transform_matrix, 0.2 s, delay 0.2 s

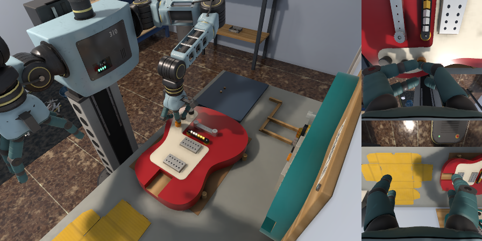R 353 -362 321, 0 0 -100, 0 100 0, 112, tips 19 -66 131, 19 66 131, -19 66 131, -19 -66 131. L 365 39 80, 1 0 -100, -1 -100 0, 0, tips 1 -3 131, 19 -13 106, -19 -13 106, -19 13 106. Base. Camera 776 -415 684, -47 53 -71, 80 60 -7
right matrix: -1.000 0.000 0.000 0.353 0.000 1.000 0.002 -0.362 0.000 0.002 -1.000 0.321; gripper: 0.112; thumb: 0.019 -0.066 0.131; index: 0.019 0.066 0.131; middle: -0.019 0.066 0.131; ring: -0.019 -0.066 0.131
left matrix: 1.000 -0.012 0.005 0.365 -0.012 -1.000 -0.003 0.039 0.005 0.003 -1.000 0.080; gripper: 0.000; thumb: 0.001 -0.003 0.131; index: 0.019 -0.013 0.106; middle: -0.019 -0.013 0.106; ring: -0.019 0.013 0.106
base: 0.000 0.000 0.000

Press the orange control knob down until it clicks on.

right matrix: -1.000 0.000 -0.001 0.353 0.000 1.000 0.001 -0.362 0.001 0.001 -1.000 0.321
left matrix: 1.000 -0.012 -0.002 0.364 -0.012 -1.000 0.002 0.041 -0.002 -0.002 -1.000 0.063; thumb: 0.001 0.000 0.132; index: 0.019 -0.013 0.105; middle: -0.019 -0.012 0.105; ring: -0.019 0.012 0.106
